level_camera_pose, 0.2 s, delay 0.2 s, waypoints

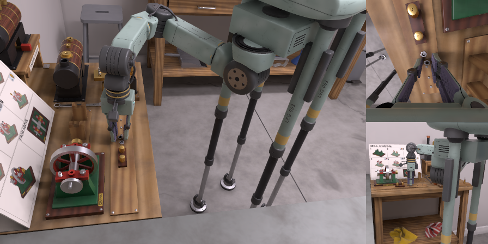R -131 634 663, 0 100 0, -100 0 2, 21. Base. Camera 666, 6 65 76, 100 -9 0
R467658416500600500400500502021 B500500500

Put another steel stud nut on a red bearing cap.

R467660416500600500400500503021
